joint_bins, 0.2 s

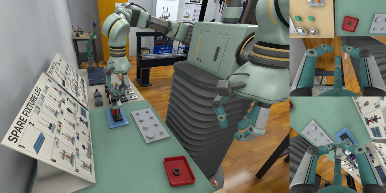R joints 107 14 -106 88 -102 95 -71, 517 -28 220, 0 1 -100, 37 -93 -1, 14, tips 0 -15 146, 13 8 146, -12 7 145. L joints 131 73 -112 127 -111 120 -48, 338 355 290, 0 0 -100, 49 -87 0, 29, tips 0 23 146, 20 -11 146, -20 -11 146. Torso joints 360. Base. Camera 630 490 505, -35 -79 -51, -92 38 4

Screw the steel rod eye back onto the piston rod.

136 145 120 138 132 125 33 1 128 128 128 128 128 128 128 128 128 128 128 128 128 128 128 127 52 128 128 128 128 128 128 128 128 128 128 128 128 128
